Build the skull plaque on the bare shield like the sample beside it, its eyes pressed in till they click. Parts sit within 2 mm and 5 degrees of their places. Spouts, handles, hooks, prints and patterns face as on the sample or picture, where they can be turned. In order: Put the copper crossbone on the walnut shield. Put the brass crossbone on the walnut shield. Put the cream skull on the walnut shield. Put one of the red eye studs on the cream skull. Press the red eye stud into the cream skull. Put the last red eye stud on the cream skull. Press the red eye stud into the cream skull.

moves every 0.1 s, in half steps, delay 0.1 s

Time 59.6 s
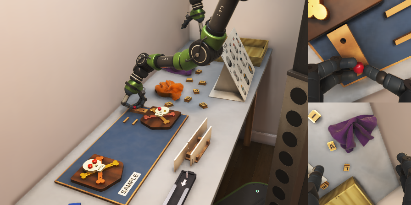C530 R550644705480595523437469571126t500425646i512574647m488574647e608573640 L467697584495600497415495447009t500514629i512487630m488489630e545610541

L504494499
L504484499
L506466497
L510448496
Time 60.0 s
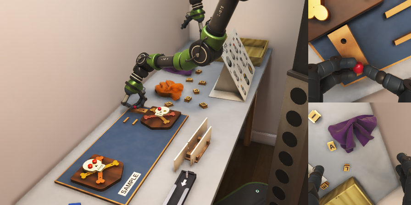C530 R550644705480595523437469571126t500425646i512574647m488574647e608574640 L467696584495600497415495447009t500514629i512487630m488488630e546610541

L532434484
L557424474501500499500
L588432459
L611448448
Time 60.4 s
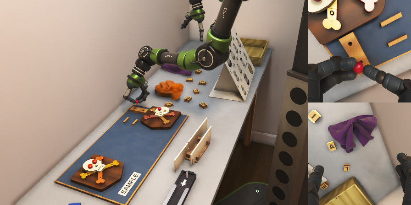C530 R550644705480595523437469571126t500425646i512574647m488574647e609574640 L472687581495600498415495447009t500514629i512487630m488488630e551613536

L626472442500500497500
L631490438
L624508442502500496500
L608522448
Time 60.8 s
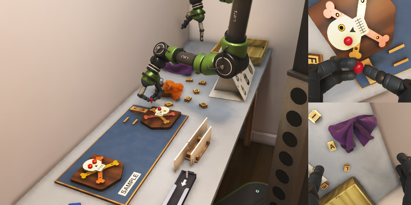C530 R550644705480595523437469571126t500425646i512574647m488574647e608574640 L491682573496600498415496447009t500514629i512487630m488488630e566616523

L579528462
L552530476
L527524488
L511518495
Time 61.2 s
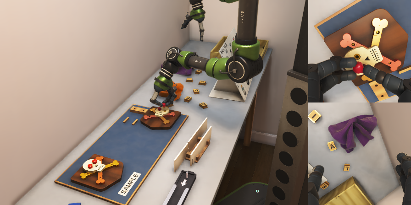C530 R551644704480595523437469571126t500425646i512574647m488574647e608573640 L503686567497600499415497447009t500514629i512487630m488488630e576616513

L506512497
L503506497
hold
hold
